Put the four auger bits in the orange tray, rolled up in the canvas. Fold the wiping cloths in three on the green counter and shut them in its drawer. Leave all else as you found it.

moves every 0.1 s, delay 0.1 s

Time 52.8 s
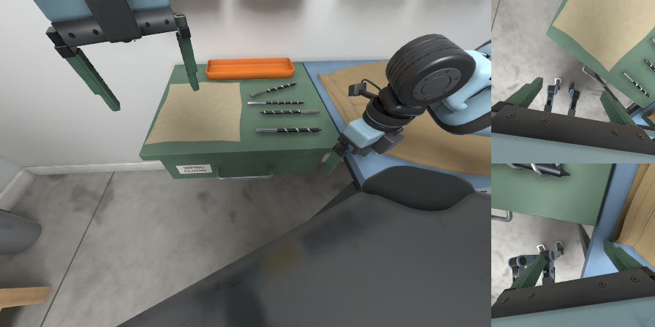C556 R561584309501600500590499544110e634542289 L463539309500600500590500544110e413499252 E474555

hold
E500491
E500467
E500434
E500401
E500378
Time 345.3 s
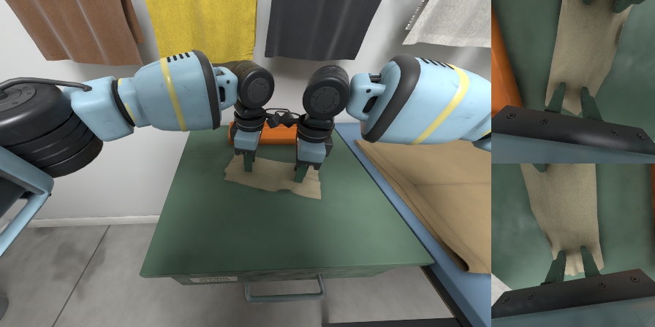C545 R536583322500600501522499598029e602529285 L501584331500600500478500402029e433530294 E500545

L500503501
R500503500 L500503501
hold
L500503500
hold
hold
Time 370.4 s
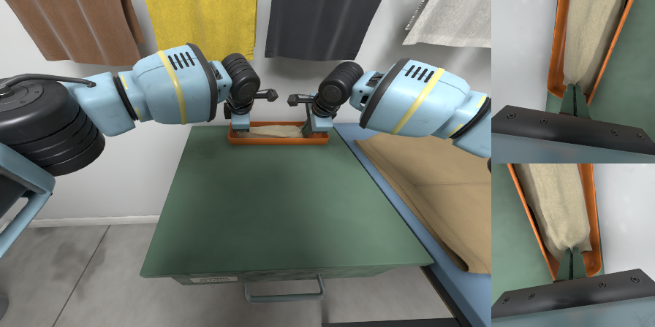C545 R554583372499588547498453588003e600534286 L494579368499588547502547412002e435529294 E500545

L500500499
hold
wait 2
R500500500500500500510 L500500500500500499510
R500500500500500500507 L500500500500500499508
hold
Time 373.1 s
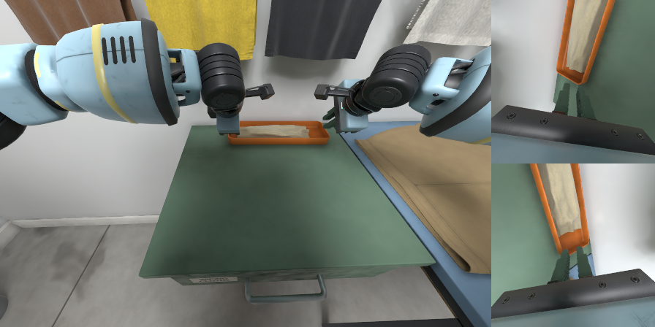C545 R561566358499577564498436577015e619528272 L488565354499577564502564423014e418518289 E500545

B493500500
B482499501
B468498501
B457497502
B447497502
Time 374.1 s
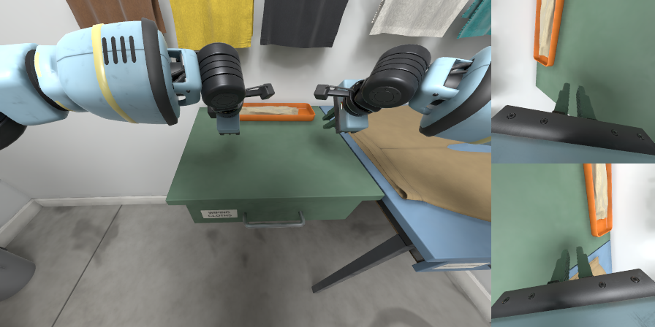C545 R561566358499577564498436577015e618529276 L488565355499577564502564423014e418519293 E500545

B450497503
B460497502
B471498501
B484499500
hold
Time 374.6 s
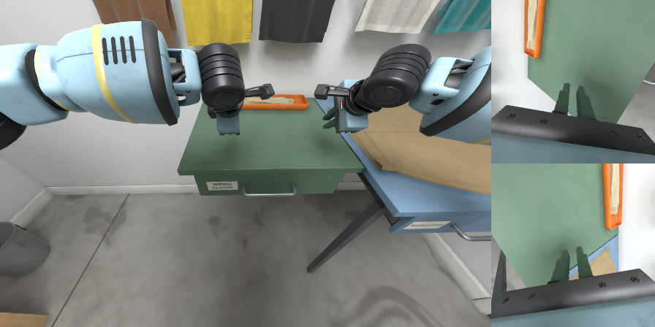C545 R561565358499576565498435576015e618529273 L488565355499576564502564424014e418519290 E500545

hold
hold
hold
hold
hold
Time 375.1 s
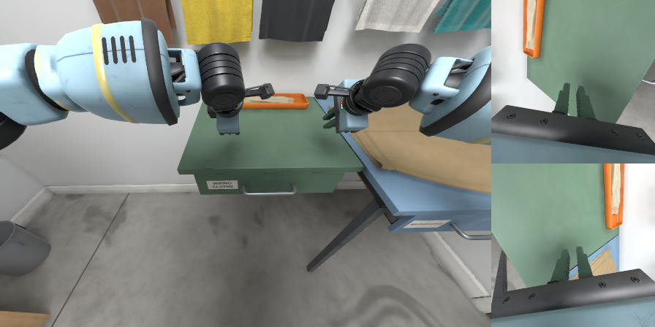C545 R561566358499577564498436577015e619528273 L488565355499577564502564423014e418518290 E500545

hold
R491501485499500500504 L492497498505500500500
R482502470497501500509 L485493495510500500500
R477502465497501500500 L481491493512501500500
R477504467496501500504 L482491494512501500500
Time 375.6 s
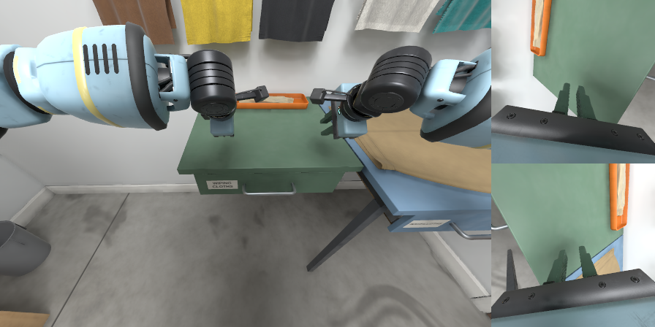C545 R555566349499578562499438578024e619528273 L483562353499569573501573431014e411518288 E500545

R478506469496500500500 L484492495511500500500
R478507471496500500504e491494506 L485492495511500501500
R477509473496501500500 L485491494512501501500
R477509475497501500500 L484491494512501500500
R476512477496500500500 L485491494511500500500e485498492
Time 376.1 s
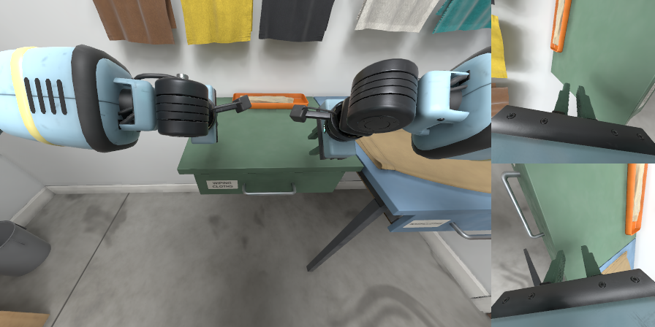C545 R543570333500582557500443582032e614526276 L475558350500551586500586449014e401518283 E500545

R475515478496500500500 L487492494511500500500
R474520477496500500500 L487491494512500500500
R473523478496500500500 L486491494512499500500
R473526480496500500500 L487490494512499500500
R476526483497500500500e477507514 L489491494511500500500
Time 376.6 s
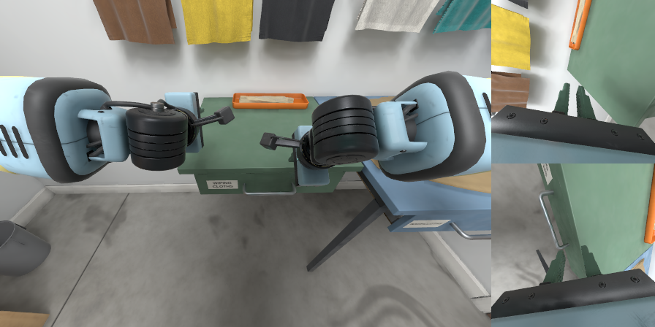C545 R529581322500586551500449586032e604529284 L468552346499531595500595469014e394519280 E500545

R481526487497500500500 L490493495511500500500
R486523492497500500500 L491493496512500500506
R491522497 L493495497510500500500
R494520500 L494495497508500500505
R496519502 L495495497508500500500
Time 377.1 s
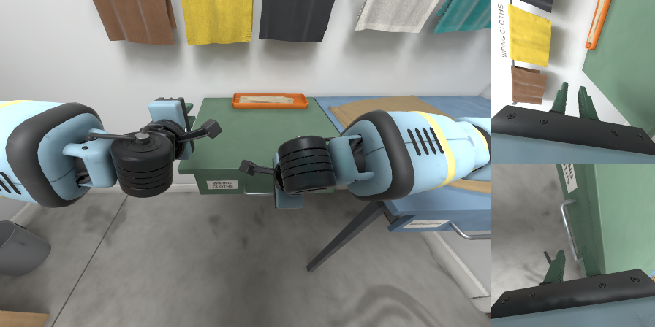C545 R522593318500588547500453588032e597534288 L463550344500514599500599486025e390522278 E500545

R497518504 L496496498508500500505e500503500
R498518507 L497497499508500500500e499502500
R499516508 L498497499507500500500
R499510505499500500500 L499499499504500500500
hold
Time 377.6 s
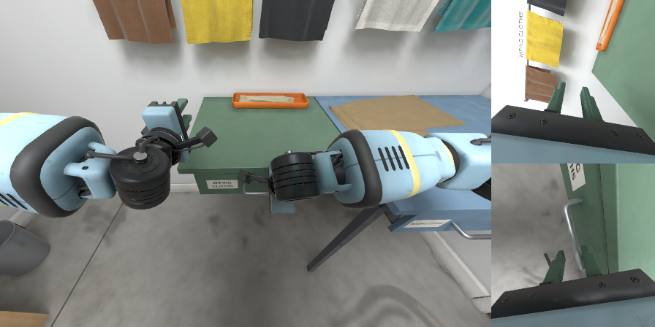C545 R521601321500588547500453588032e595540289 L462547343500500600500600500030e389523278 E500545

hold
hold
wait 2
R500505503
R500510507
R500512508e500504500
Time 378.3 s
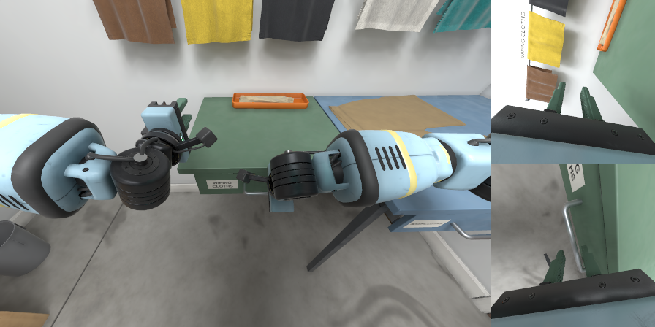C545 R520602321500588547500453588032e595540289 L462547343500500600500600500030e389523278 E500545

R500512507e500504500
R500511507500499501500e499504500
R500512507
R500511508
R500511506
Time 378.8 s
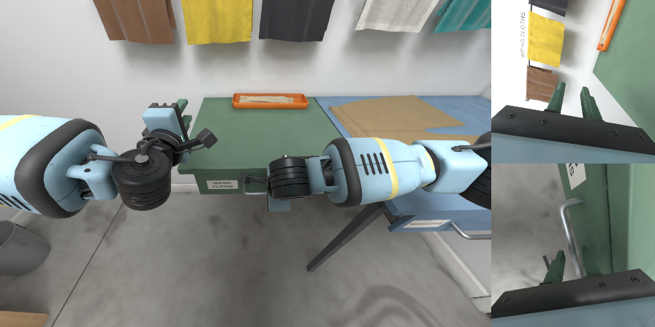C545 R521609326499588547499453588032e594544289 L462547343500500600500600500030e389523278 E500545

R500507504
hold
hold
hold
R500499500500500500489
hold
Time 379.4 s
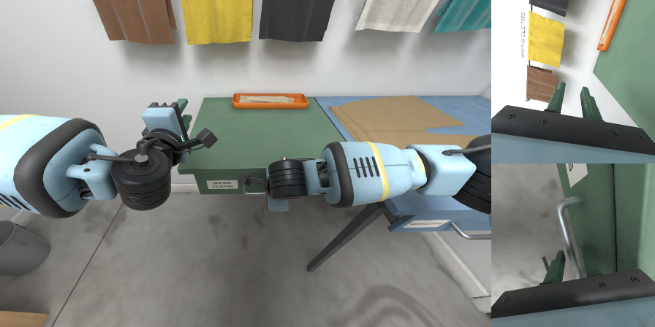C545 R521612327499588547499453588032e594545290 L462547343500500600500600500030e389523278 E500545

hold
hold
R500500500500500500490
hold
hold
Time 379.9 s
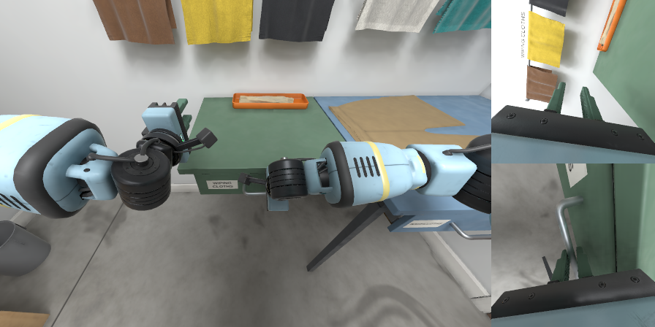C545 R521612327499588547499453588012e594545290 L462547343500500600500600500030e389523278 E500545

hold
R500500501501501500494
R500500501501501500494
R500500501500501500494
hold
hold
